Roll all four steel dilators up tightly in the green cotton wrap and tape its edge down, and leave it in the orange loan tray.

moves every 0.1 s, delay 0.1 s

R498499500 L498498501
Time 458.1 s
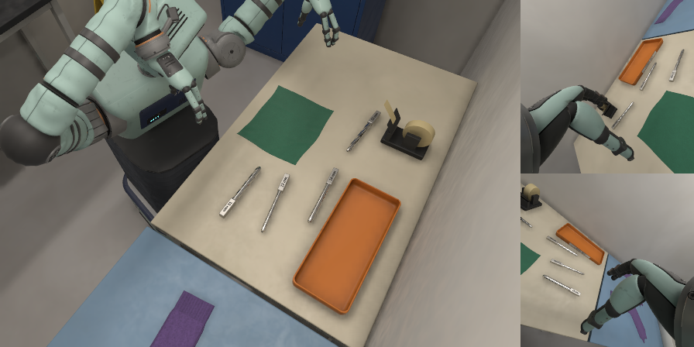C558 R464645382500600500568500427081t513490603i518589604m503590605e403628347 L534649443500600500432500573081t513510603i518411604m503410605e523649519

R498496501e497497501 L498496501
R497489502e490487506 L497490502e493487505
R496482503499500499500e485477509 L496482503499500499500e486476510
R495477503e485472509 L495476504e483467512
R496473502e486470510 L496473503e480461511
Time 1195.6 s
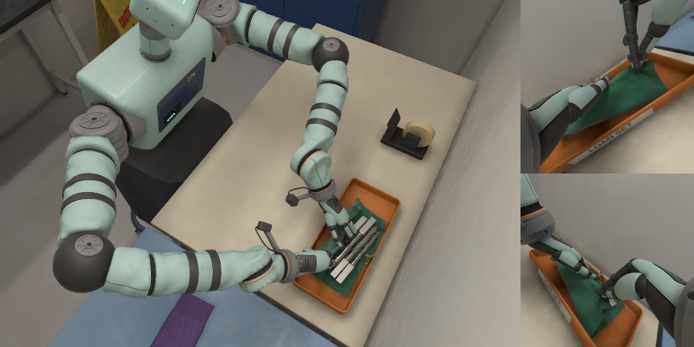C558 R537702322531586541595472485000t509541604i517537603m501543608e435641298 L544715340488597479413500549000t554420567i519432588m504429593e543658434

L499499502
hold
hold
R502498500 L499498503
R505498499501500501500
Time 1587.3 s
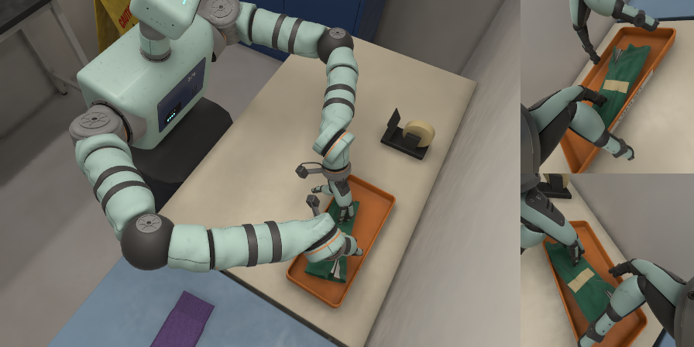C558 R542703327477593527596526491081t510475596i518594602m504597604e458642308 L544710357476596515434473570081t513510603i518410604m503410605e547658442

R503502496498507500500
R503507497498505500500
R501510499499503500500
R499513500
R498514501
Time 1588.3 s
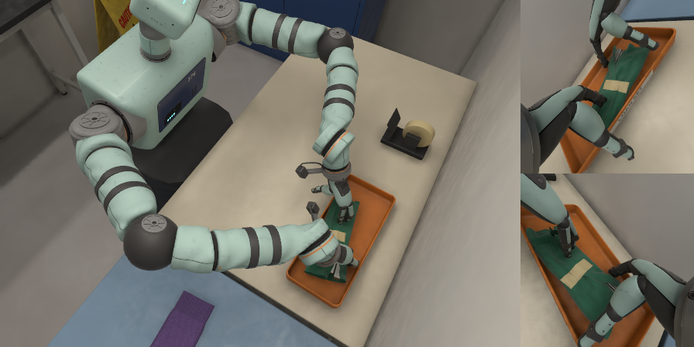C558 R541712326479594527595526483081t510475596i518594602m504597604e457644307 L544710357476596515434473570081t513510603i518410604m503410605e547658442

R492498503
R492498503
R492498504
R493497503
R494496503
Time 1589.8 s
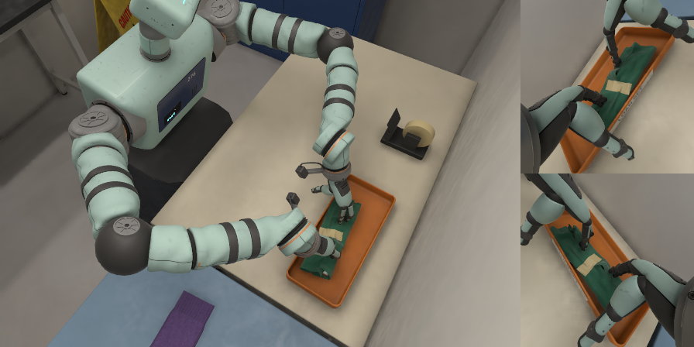C558 R531709330479594527595526483081t510475596i518594602m503597604e450639304 L544710357476596515434473570081t513510603i518410604m504411605e547658442

R492498503
R495498503e501498501 Lm500498499
Re504499502
hold
Lm500498500
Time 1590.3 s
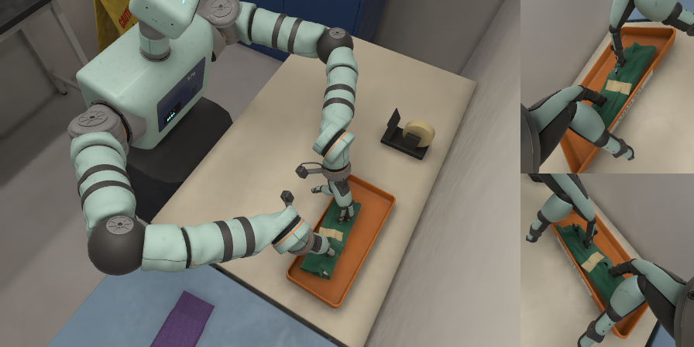C558 R529709330479594527595526483081t510475596i518594602m503597604e448637303 L544710357476596515434473570081t513510603i518410604m504411605e547658442

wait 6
Lm500498501
hold
hold
L501494502
L503489502
L508489500501499500500
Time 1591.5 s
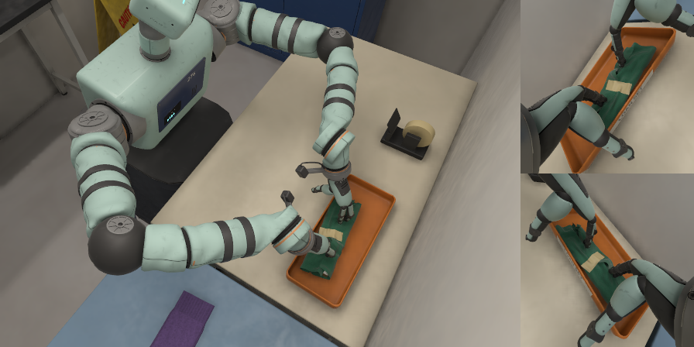C558 R529709330479594527595526483081t510475596i518594602m503597604e448637303 L545709357476596515434472570081t513510603i518410604m504409606e547657442

R499498501 L514491499501498499500m500501499
L519494498502497498500
L521497497502497498500
L517503498501498498500
L512508500501498498500
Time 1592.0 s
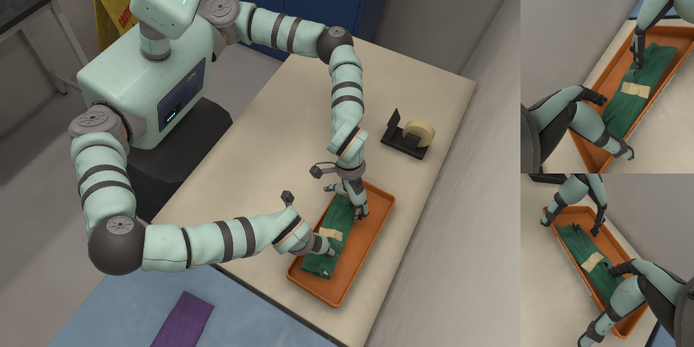C558 R529708330479594527595526483081t510475596i518594602m503597604e448637303 L554706356477596517430472566081t513510603i518410604m504410605e546656439

L505512501
L499512502
L496508504
L493503505
L493499505
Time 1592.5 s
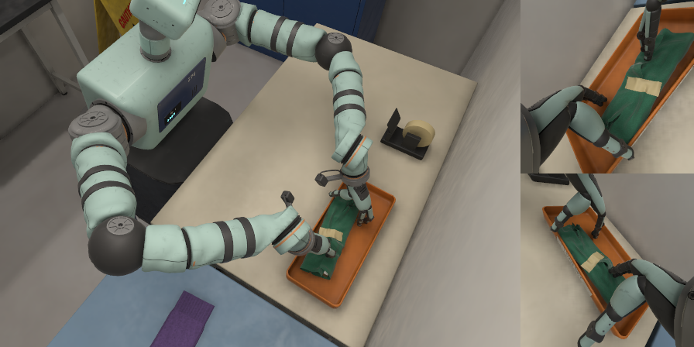C558 R529709330479594527595526483081t510475596i518594602m503597604e448637303 L556712356478596518429472565081t513510603i518410604m504410605e546659439

L493497505
L494496504
L495495504
L495494504
L494494503
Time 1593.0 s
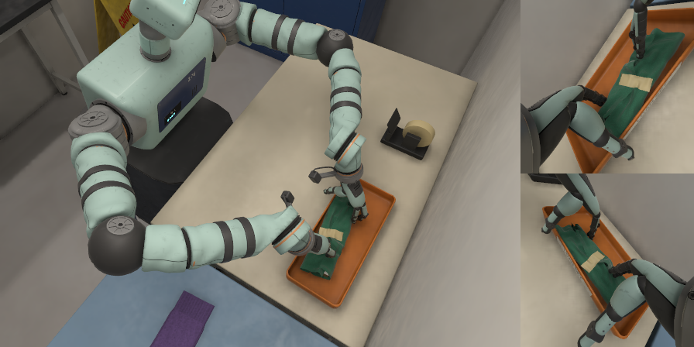C558 R529709330479594527595526483081t510475596i518594602m503597604e448637303 L553712358478596518429472565081t513510603i518410604m504410605e546658441

L494496503
L494497504
L494497504
L494498504
L494498505
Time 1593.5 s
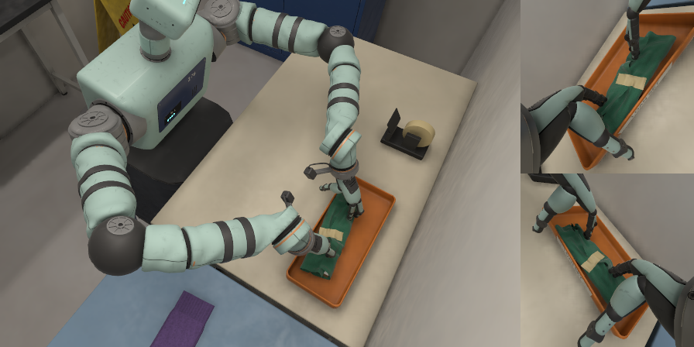C558 R529709330479594527595526483081t510475596i518594602m503597604e448637303 L550710359478596517429472565081t513510603i518410604m504410605e547656442

L494498505
L493498504
L494498504
L496498503
L498499502m500501500
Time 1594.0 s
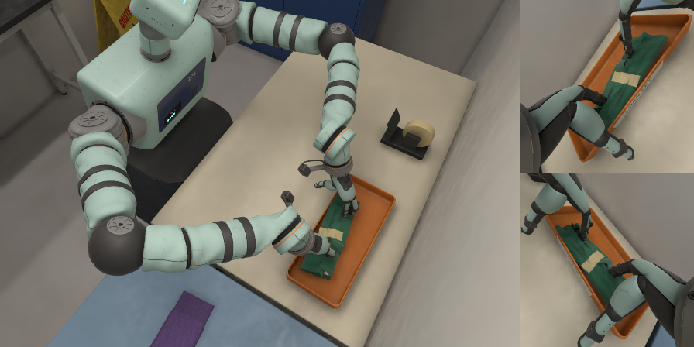C558 R529709330479594527595526483081t510475596i518594602m503597604e448637303 L547710361478596517429472565081t513510603i518410604m504409605e547656444

Li500501500m500502501
hold
hold
hold
hold
Lm500503500
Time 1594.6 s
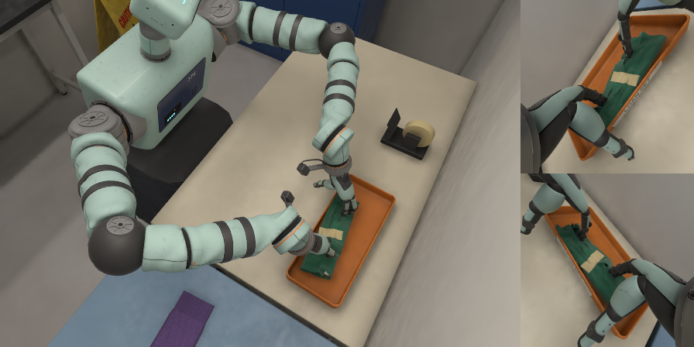C558 R529709330479594527595526483081t510475596i518594602m503597604e448637303 L546710361479596517429472565081t513510603i518411604m503410605e547656444

hold
Lm500503501
hold
hold
hold
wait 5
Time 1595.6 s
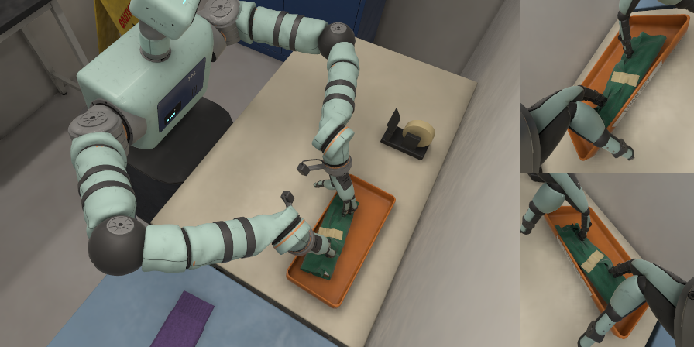C558 R529709330479594527595526483081t510475596i518594602m503597604e448637303 L546710361479596517429473565081t513510603i518411604m503410605e547655444

hold
Lm500503500
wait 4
Lm500502501
hold
hold
hold
Lm500502500
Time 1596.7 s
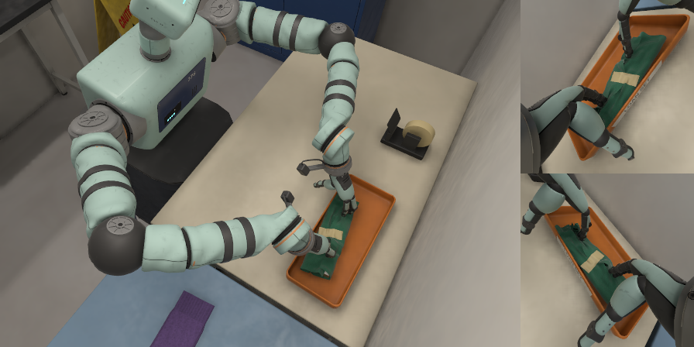C558 R529709330479594527595526483081t510475596i518594602m503597604e448637303 L546710361479596517429472565081t513510603i518411604m503411605e547656444

hold
Lm500501500
hold
Lm500501501
hold
hold
hold
hold
hold
hold
hold
hold
Lm500502500
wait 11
Lm500501500
hold
hold
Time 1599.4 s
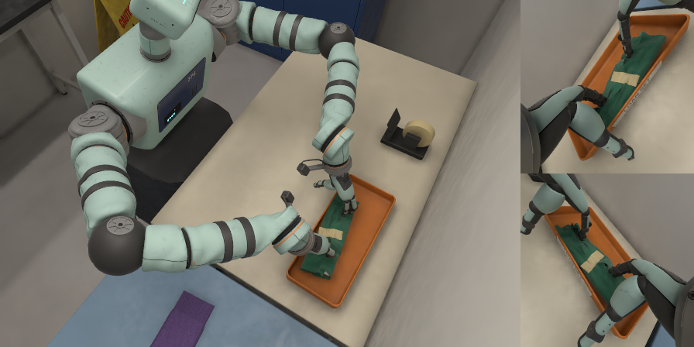C558 R529709330479594527595526483081t510475596i518594602m503597604e448637303 L546710361479596517429472565081t513510603i518411604m503411605e547656444

Lm500501501
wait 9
Lm501501500
hold
hold
hold
hold
hold
hold
Lm500501500
hold
hold
hold
hold
Lm499501501
hold
hold
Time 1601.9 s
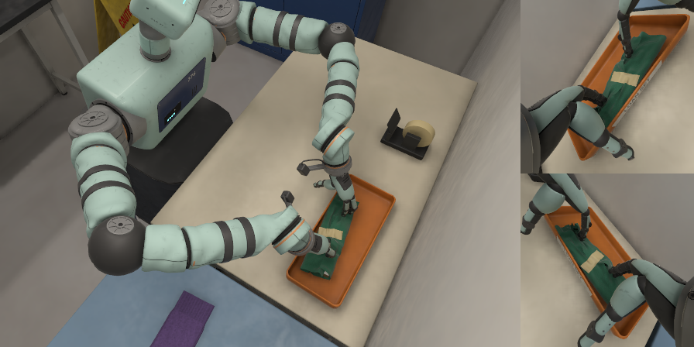C558 R529709330479594527595526483081t510475596i518594602m503597604e448637303 L546710361478596517429472565081t513510603i518411604m503410605e547656444

hold
hold
hold
Lm500502500
Lm501502500
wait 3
R499498501 L499498501
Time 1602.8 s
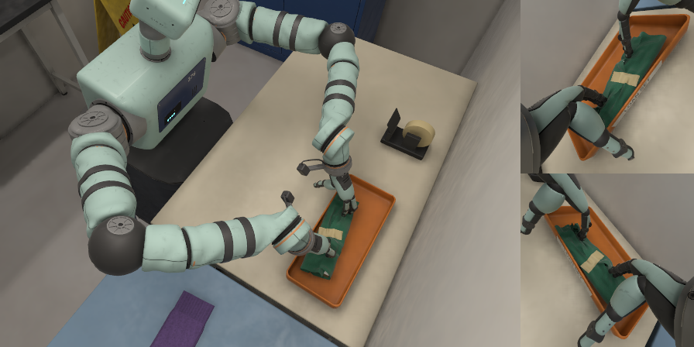C558 R529709330479594527595526483081t510475596i518594602m503597604e448637303 L546710361479596517429472565081t513510603i518411604m504411605e547656444

R499494501 L499495501
R498489500 L500490502m500501501
R495484495 L502485505499500500500
R492481491 L504482509498500500500m500499500
R488481488 L506480513496499499500
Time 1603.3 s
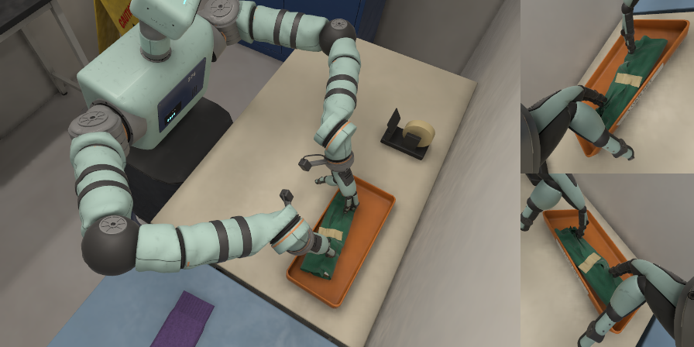C558 R528704328479594527595526483081t510475596i518594602m503597604e446636303 L547705363478596517429473565081t513510603i518411604m504411606e548654445

R487481485 L508480516495499499500
R487481485 L508481517496499499500
R488484487 L508483515497499500500
R493490493 L505489509498500500500
L501496503
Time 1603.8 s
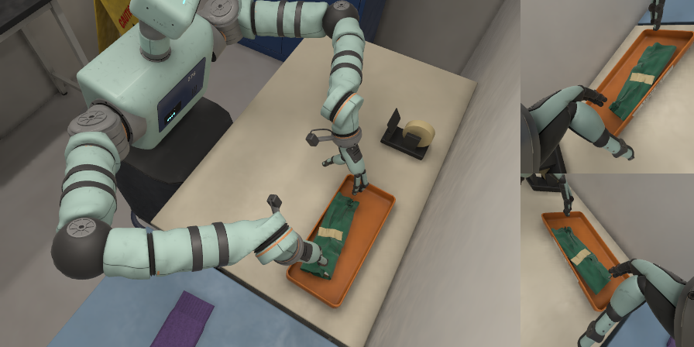C558 R522695321480594527595526483081t510475596i518594602m503597604e437633300 L551696370480597509428479566081t513510603i518411604m504411606e550649456

hold
hold
hold
hold
hold
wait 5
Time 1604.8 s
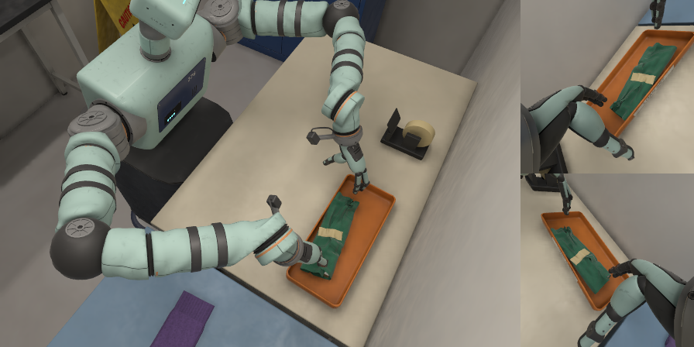C558 R522695320479594527595526483081t510475596i518594602m503597604e436633300 L551696370480598509428479566081t513510603i518411604m504411606e550649457

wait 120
R491487504 L497488508
R482475507 L495477517
R472472510 L493473526
R464476512e469488500 L492475532
R459481513 L491480537
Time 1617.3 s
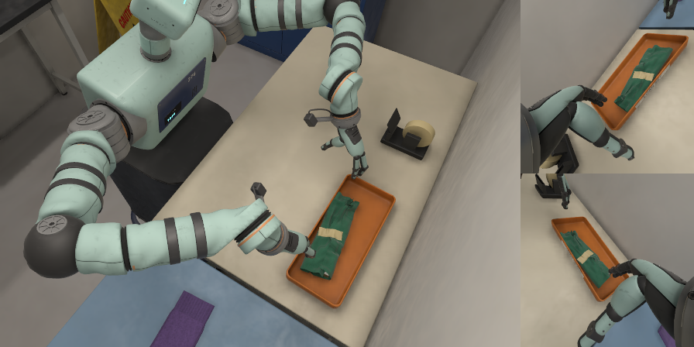C558 R510685324480594527595525483081t510475596i518594602m503597604e425628300 L549686380480598509428480566081t513510603i518411604m504411605e550643466

R458485512 L491485538
R464489510 L493488533
R472492508 L494491526
R484495505 L497495515
hold
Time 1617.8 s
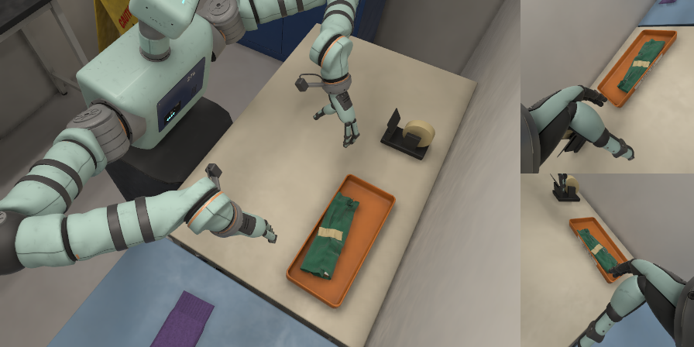C558 R494680328480594527595525483081t510475596i518594602m503597604e409628300 L545681395480598509428480566081t513510603i518411604m504411605e548639481

hold
hold
hold
hold
R498498501
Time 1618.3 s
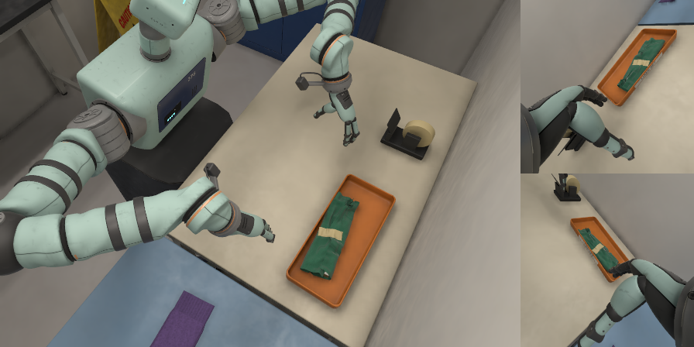C558 R494680328479594527595526483081t510475596i518594602m503597604e409628300 L545681395480598509428479566081t513510603i518411604m504411605e548639481

R498498501
hold
hold
hold
hold
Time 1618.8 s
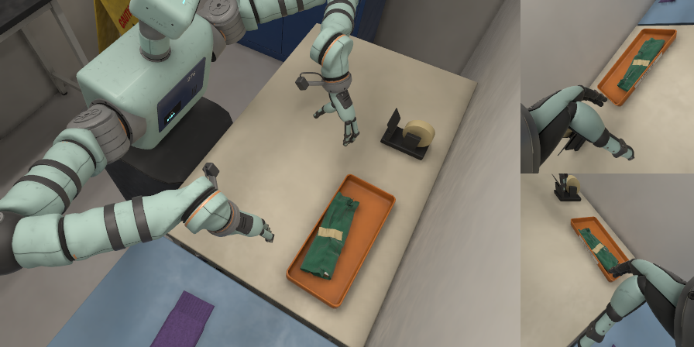C558 R493680328479594527595526483081t510475596i518594602m503597604e408628300 L545681395480598509428479566081t513510603i518411604m504411605e548639481

hold
hold
hold
hold
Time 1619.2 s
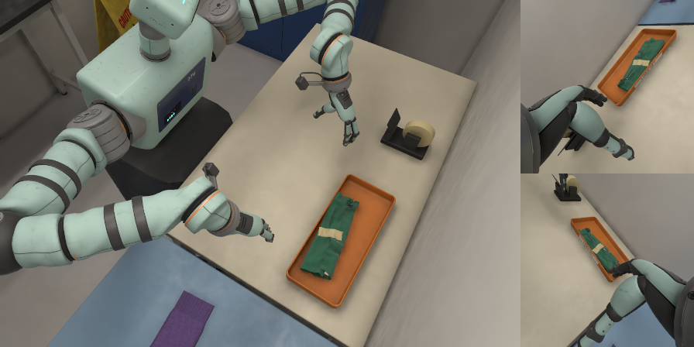C558 R493680328479594527595526483081t510475596i518594602m503597604e408628300 L545681395480598509428479566081t513510603i518411604m504411605e548639481

hold
hold
hold
hold
hold
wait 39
done
